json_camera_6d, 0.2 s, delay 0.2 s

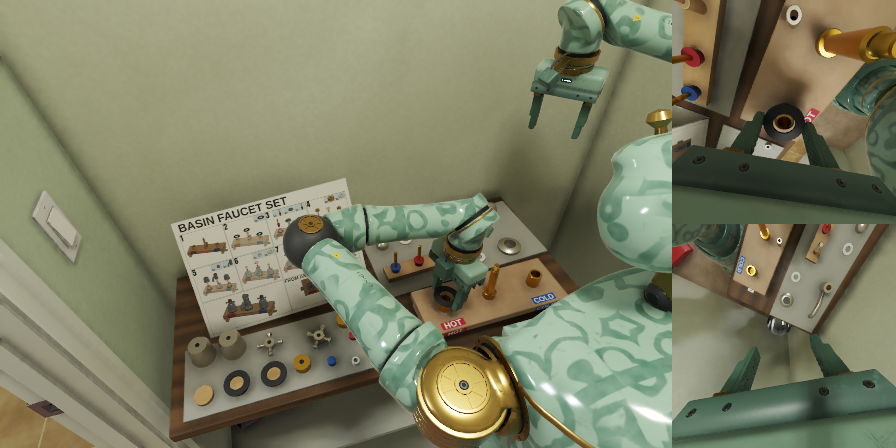R 433 -193 805, 11 70 70, -80 -36 48, 70. L 235 147 856, -3 76 65, 48 58 -66, 54. Base. Camera 1675, -10 -71 -70
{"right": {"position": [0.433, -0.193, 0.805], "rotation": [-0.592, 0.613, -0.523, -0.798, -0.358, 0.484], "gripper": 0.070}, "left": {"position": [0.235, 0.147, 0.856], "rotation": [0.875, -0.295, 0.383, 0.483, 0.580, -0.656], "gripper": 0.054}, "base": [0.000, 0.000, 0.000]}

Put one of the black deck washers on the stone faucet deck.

{"right": {"position": [0.433, -0.193, 0.805], "rotation": [-0.592, 0.613, -0.523, -0.798, -0.357, 0.485], "gripper": 0.070}, "left": {"position": [0.232, 0.154, 0.861], "rotation": [0.876, -0.323, 0.359, 0.482, 0.576, -0.660], "gripper": 0.048}, "base": [0.000, 0.000, 0.000]}
